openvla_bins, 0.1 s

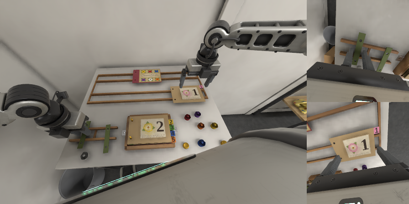R 189 -82 477, 0 57 82, 100 -5 3, 110. L -276 119 399, 0 58 82, 100 -5 3, 26. Base. Head -17 55. Camera 1205, 0 -57 -82

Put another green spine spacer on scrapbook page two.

128 128 128 128 128 128 255 128 128 128 128 128 128 61 128 128 128 128 128
